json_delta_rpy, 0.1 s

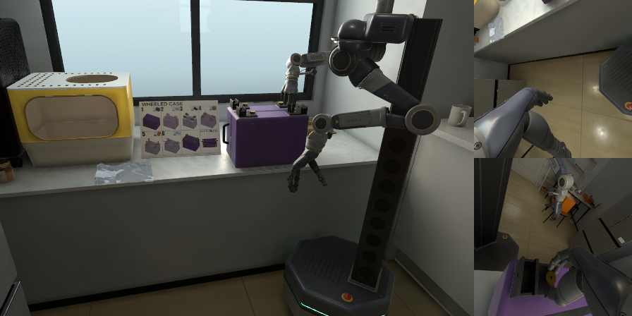R 384 -133 963, 1 0 -100, -29 96 0, 29, tips 15 25 124, 24 69 125, 7 69 125, -10 40 65, -22 40 58. L 128 305 812, -44 26 -86, -90 -4 44, 96, tips 15 12 123, 21 -106 124, 4 -106 125, -13 -107 122, -28 -104 102. Base. Camera -150 1357 1392, 44 -80 -41, -87 -50 3

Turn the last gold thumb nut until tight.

{"right": {"position": {"x": 0.4, "y": -0.4, "z": 0.4}, "rotation": {"roll": -0.1, "pitch": 0.2, "yaw": 10.4}, "grip": 0.31}}
